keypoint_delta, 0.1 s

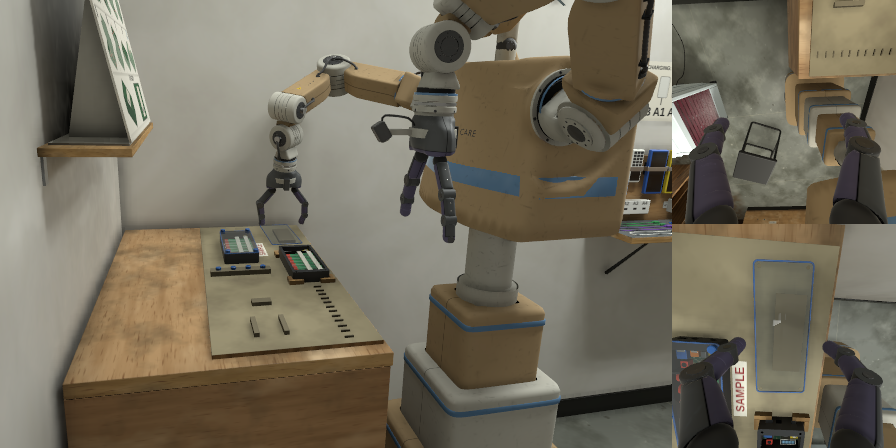R -133 354 1405, -6 98 20, 96 0 29, 91, tips 0 -54 146, 0 54 146. L 137 180 751, 0 100 0, -26 0 96, 126, tips 0 75 146, 0 -74 147. Base. Camera 413, 1 25 97, 100 -4 0

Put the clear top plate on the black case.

R498511505494499499503500502t500498500i500500500 L500500500 B500500500
